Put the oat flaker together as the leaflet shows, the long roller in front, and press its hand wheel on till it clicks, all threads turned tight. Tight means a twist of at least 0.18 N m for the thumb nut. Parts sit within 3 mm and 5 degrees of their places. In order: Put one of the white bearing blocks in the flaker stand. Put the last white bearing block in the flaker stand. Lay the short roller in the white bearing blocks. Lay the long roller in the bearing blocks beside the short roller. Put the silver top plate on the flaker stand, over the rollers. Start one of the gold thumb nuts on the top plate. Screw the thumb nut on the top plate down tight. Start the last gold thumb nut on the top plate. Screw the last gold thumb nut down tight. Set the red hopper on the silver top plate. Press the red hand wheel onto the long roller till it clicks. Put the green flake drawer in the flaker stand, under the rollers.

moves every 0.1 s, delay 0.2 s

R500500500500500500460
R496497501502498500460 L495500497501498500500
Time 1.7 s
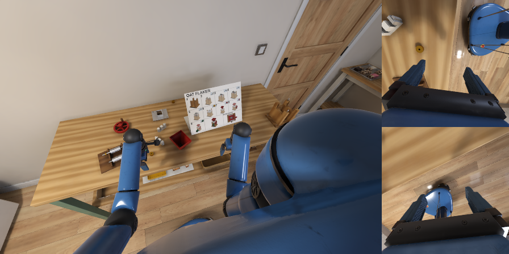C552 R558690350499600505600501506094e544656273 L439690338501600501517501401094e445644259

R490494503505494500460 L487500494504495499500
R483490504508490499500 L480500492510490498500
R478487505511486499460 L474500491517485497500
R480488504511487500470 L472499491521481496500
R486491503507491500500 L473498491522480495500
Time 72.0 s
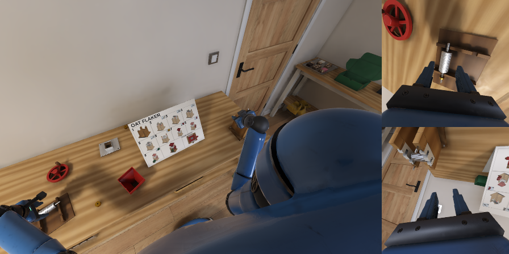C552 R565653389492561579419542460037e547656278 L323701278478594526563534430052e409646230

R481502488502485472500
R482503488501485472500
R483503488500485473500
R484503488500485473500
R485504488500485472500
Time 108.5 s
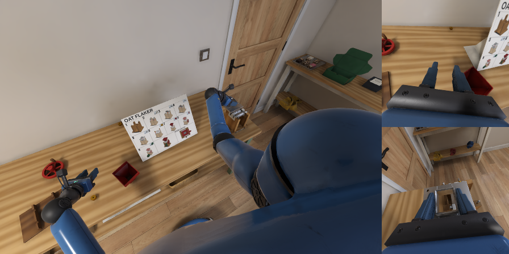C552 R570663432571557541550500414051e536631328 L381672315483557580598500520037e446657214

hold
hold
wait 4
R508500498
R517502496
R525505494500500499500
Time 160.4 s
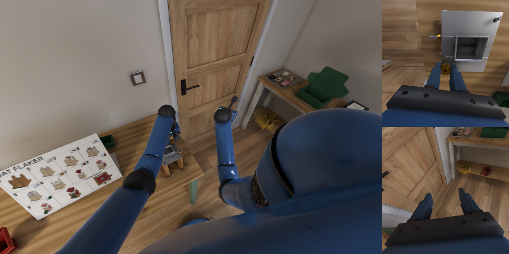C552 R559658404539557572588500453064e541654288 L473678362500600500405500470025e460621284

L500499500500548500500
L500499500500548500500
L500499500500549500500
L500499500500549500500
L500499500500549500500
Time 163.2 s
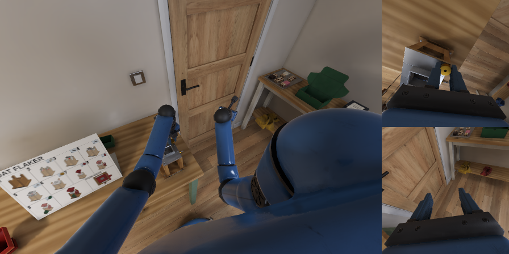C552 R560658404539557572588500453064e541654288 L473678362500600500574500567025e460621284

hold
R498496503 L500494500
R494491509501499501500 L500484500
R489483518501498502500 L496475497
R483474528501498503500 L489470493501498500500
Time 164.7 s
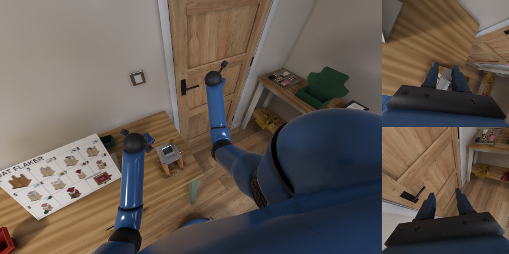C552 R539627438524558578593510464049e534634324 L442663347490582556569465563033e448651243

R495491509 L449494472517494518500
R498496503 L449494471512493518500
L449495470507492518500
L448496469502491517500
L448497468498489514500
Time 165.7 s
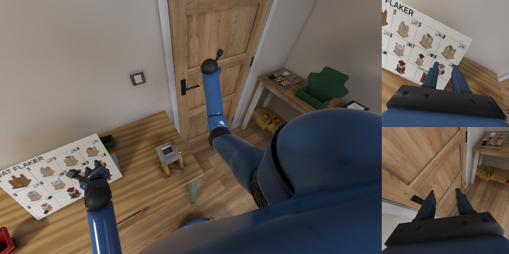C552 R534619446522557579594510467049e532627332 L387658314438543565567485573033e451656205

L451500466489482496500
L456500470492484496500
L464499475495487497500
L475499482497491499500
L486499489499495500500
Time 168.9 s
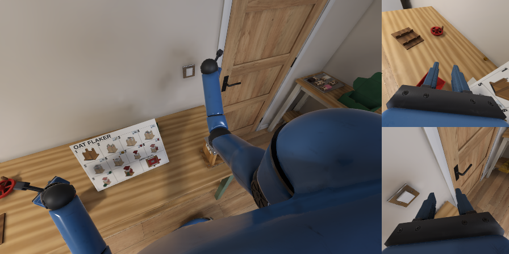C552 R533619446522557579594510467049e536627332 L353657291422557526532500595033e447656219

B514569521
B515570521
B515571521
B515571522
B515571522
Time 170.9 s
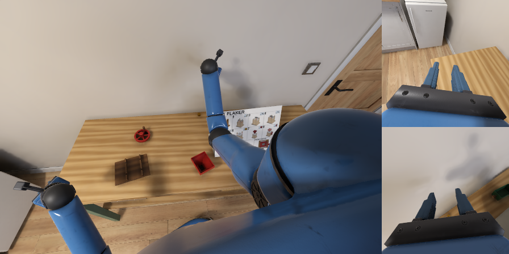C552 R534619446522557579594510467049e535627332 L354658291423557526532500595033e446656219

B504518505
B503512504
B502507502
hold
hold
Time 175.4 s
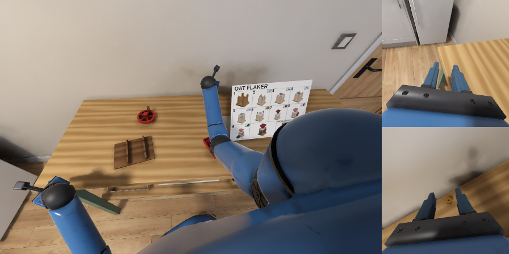C552 R534643447520557580596504473049e533633325 L353657291422557526532500595033e444656218

R501527501499498499500
R500516500
R500507500
hold
hold
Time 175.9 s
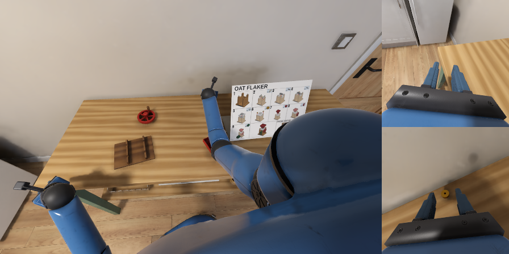C552 R534659448519558580597500477049e534636322 L353657291422557526532500595033e444656218

R500499499
hold
R500501501500500499496
R500505506
R500510510
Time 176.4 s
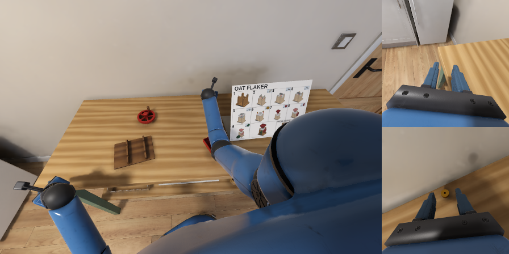C552 R534659448519558580597500477049e534636322 L353657291422557526532500595033e444656218

R500513512
R500514513500499500500
R502515512
R503513510
R502511507
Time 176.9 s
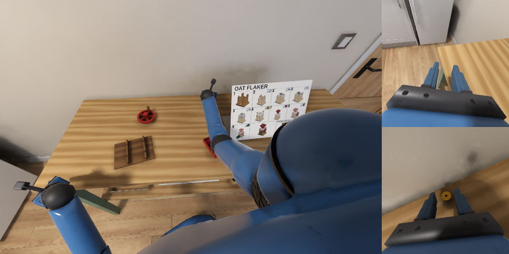C552 R534666454519557580597499478045e534632327 L353657291422557526532500595033e444656218

R501508505
R500503503
hold
hold
hold
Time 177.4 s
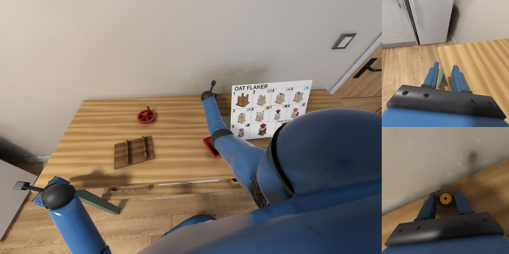C552 R535670457519557580597500478045e534627331 L353657291422557526532500595033e444656218

hold
R501500500
R501501501
R501500501
hold
hold
R500500499500500500473
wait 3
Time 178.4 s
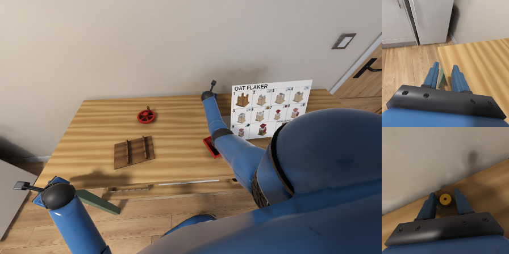C552 R535670457519557580597499478045e534627331 L353657291422557526532500595033e444656218

hold
hold
hold
R500493500
R500483500500500500490
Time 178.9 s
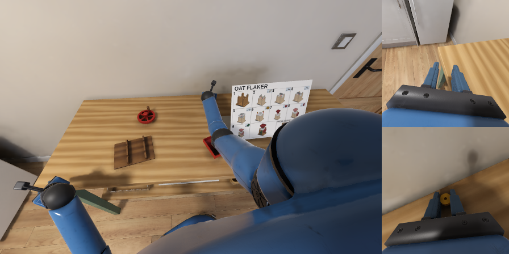C552 R535670457519557580597499478025e534627331 L353657291422557526532500595033e444656218

R501473499500501501500
R502466497501502501500
R505458493501504502500
R509450489501506505500
R513446487502507505500
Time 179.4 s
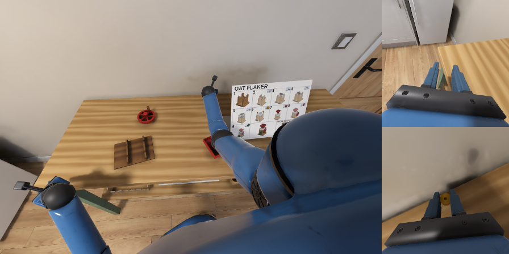C552 R536660457519557580597500476025e534628330 L353657291422557526532500595033e444656218

R514446485502508505500
R514445485501508505500
R513444485501508504500
R512448486501508503500
R512453488501507503500
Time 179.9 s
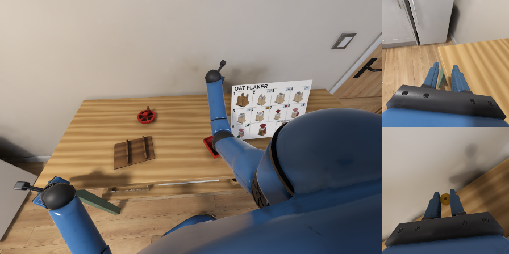C552 R542631449524557579593510465025e536629330 L353657291422557526532500595033e444656218

R510463491501505503500
R506476494501503502500
R503488497
R501495499
hold
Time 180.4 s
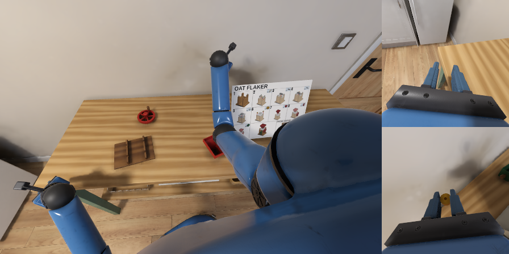C552 R547609443529557577588516455025e536624335 L353657291422557526532500595033e444656218

hold
R500499499 L501499499
R500496499e500496500 L501496499e500496500
R500490500e500489500 L500490500e500490500
R500483500e500482500 L500483500e500483500
R500477499e500478501 L500478499e500479500
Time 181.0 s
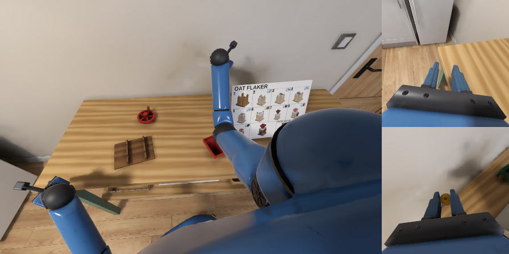C552 R547608443529557577588516455025e536623335 L353657291422557526532500595033e444656218

R500473499e500476502 L500474499e499478502
R500474500e500477502 L500474500e499479502
R500478500e500478501 L500477500e499480501
R500480500e500480500 L500480500e500480500
R500480500e500480500 L500480500e500480500
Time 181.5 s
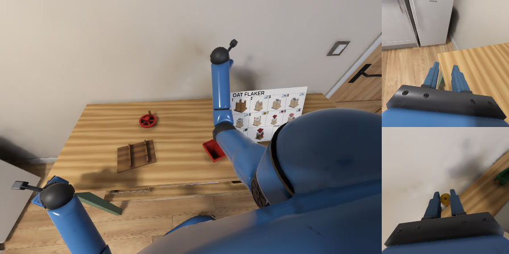C552 R547606443529557577588516455025e536623336 L353656291422557526532500595033e443656219

R500480500e500480500 L500480500e500480500
R500480499e500480500 L500480500e500480500
R500479499e500480500 L500480499e500480500
R500479500e500479500 L500479499e500480500
R500479500e500479500 L500480500e500480500
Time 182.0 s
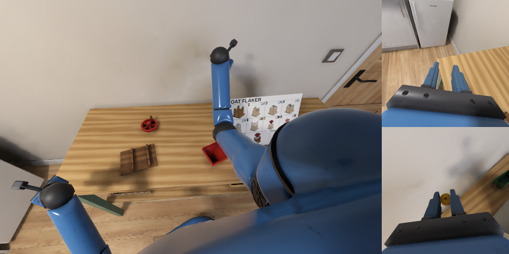C552 R547607443529557577588516455025e536623336 L353656291422557526532500595033e443656219

R501480499e500480500 L500480500e500480500
R501482499e500481499 L500482500e501480499
R500488500e500484498 L500487500e502481498
R500495500
hold
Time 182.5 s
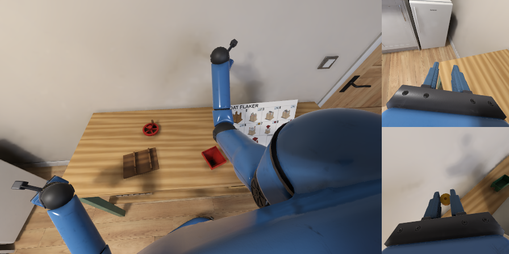C552 R547607443529557577588516455025e536623335 L353656291422557526532500595033e443656218

hold
hold
hold
L500499499
B500496494
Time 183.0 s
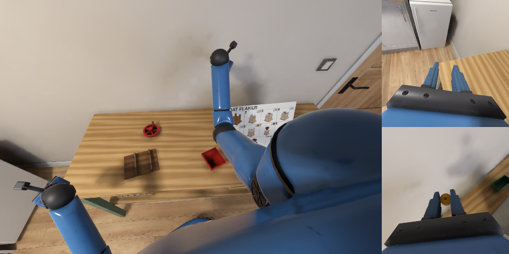C552 R547608443529557577588516455025e536623335 L353658291422557526532500595033e444656218

B500490483
B500482470
B499475458
B499469447
B499464438
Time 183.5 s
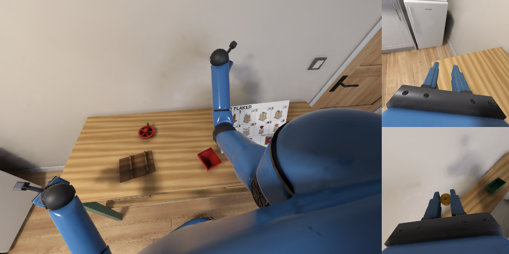C552 R548607443530557577588515455025e538623336 L354658291423558527532499595033e446656219

B498460432
B497458428
B497458426
B498459426
B498460429
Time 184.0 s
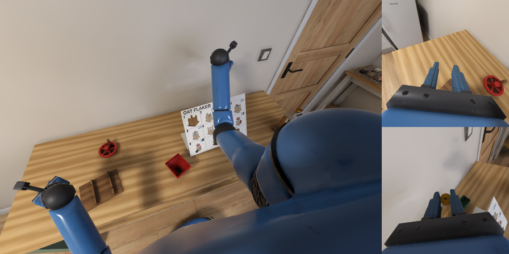C552 R548609443529557577588516455025e542623334 L353658291422557526532500595033e446656220

B498462434
B498466442
B499472451
B499479461
B500486473
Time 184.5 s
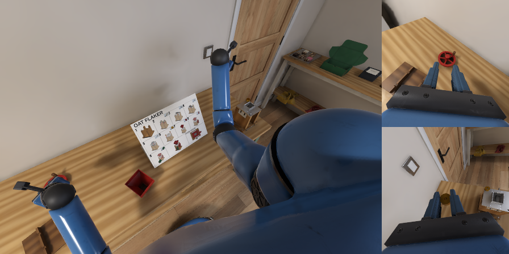C552 R547609443529557577588516455025e535623334 L353657291422557526532500595033e443656217

B500493487
hold
hold
hold
hold
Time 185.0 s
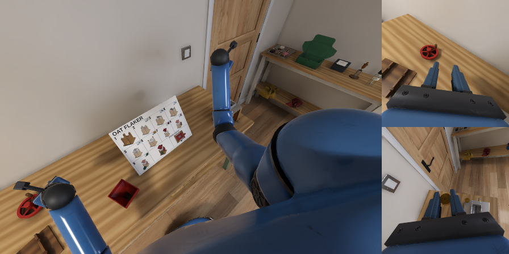C552 R547609443529557577588516455025e535623335 L353657291422557526532500595033e443656218

hold
hold
hold
hold
hold
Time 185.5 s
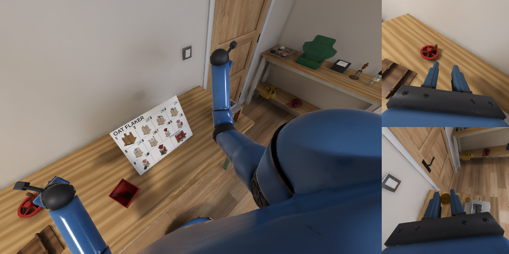C552 R547608443529557577588516455025e536623335 L353657291422557526532500595033e443656218

R503508494
R509519489500501499500
R516531483499503498500
R521540478499504498500
R522545475499504497500
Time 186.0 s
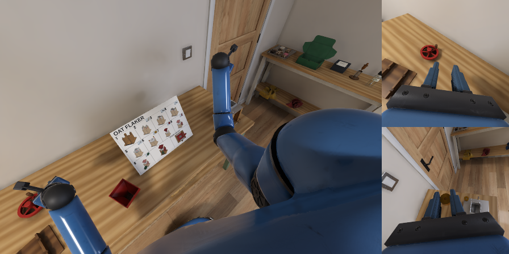C552 R549612441530557577588515455025e537627332 L353658291422557526532500595033e444656218

R521546474498504496500
R521545474498503496500
R521545474498503496500
R521544475497503495500
R519542477497503495500
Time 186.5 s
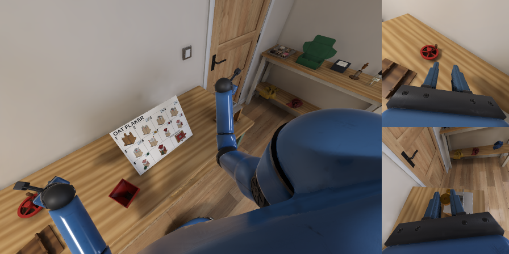C552 R561637428538557573585509448025e541642315 L353657291422557526532500595033e444656218

R514536482498502497500
R509529489498501498500
R504522495
R501516498
R500508500
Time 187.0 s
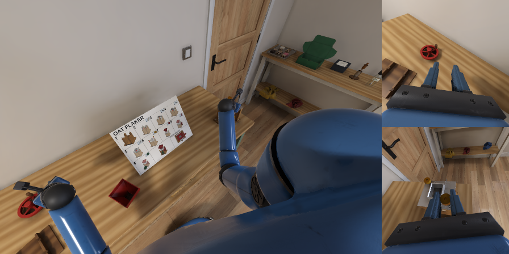C552 R570659417545557568583500445025e543650300 L353657291422557526532500595033e444656218

hold
hold
hold
hold
hold
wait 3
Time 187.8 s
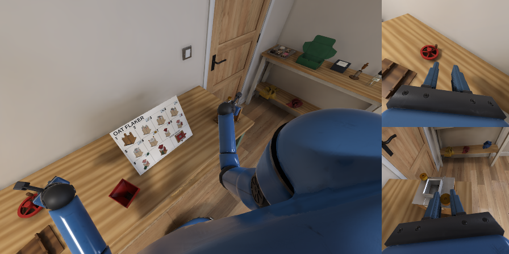C552 R570662417545558568583500445025e543650300 L353657291422557526532500595033e444656218

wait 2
R500504499
R500508498
R500508499
R500507499
R500506499
R500505500
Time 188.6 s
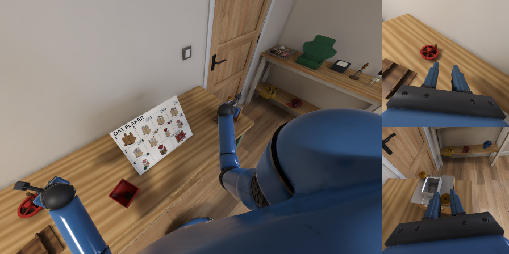C552 R570665417545557568583500445025e543650299 L353657291422557526532500595033e444656218

R500503500
hold
hold
R500500499501500500510
hold
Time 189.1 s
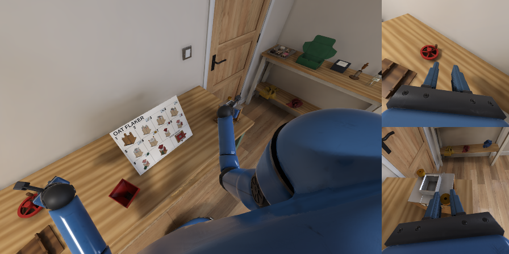C552 R570667417545557568583500445024e543650298 L353657291422557526532500595033e444656218

hold
hold
hold
R500499500
R500500500496501503500
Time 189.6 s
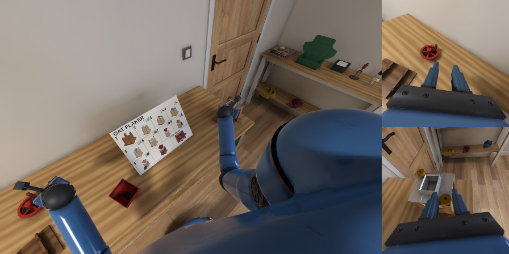C552 R570667416545557569583500445034e543650298 L353657291422557526532500595033e444656218

R500502500489502509500
R500503500483501513500
R499504499478500515500
R499504499476499516500
R499503498476499516500
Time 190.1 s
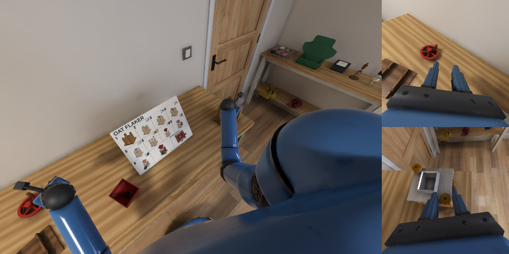C552 R570669416535578552582501443034e545645309 L353657291422557526532500595033e444656218

R499503497475499516500
R498502497475499516500
R498501497478499515500
R498500498483500512500
R499500498488494508500
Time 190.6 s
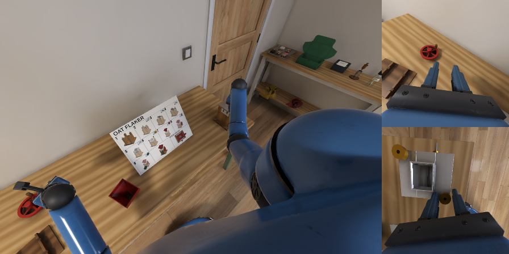C552 R569670415510598514583500444034e551631327 L353657291422557526532500595033e444656218

R500499498495484503500
R500499499499483500500
R500500500500491500500
R500500500
hold
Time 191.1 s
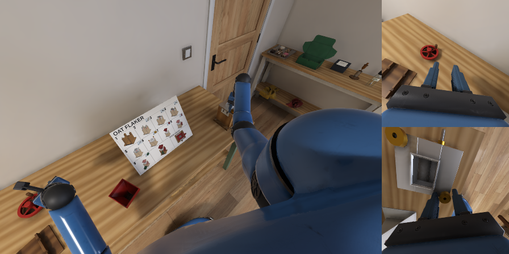C552 R568670414500600500592500461034e555621336 L353657291422557526532500595033e444656218

hold
R500500500500500500486
hold
hold
hold
